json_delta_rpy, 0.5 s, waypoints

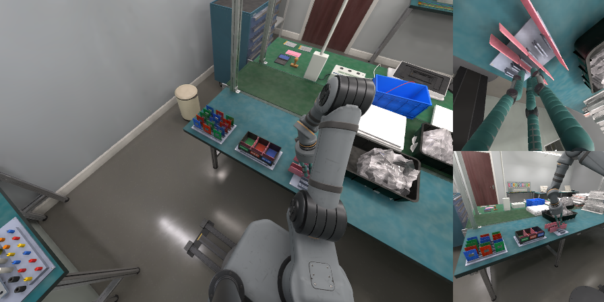R 508 64 834, 0 -42 -91, 100 0 0, 17. Base. Camera -3 207 1584, 45 30 -84, 56 -83 0

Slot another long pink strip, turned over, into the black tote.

{"arm": {"position": {"x": 0.0, "y": -12.8, "z": -27.0}, "rotation": {"roll": -0.2, "pitch": 0.2, "yaw": 0.4}}}
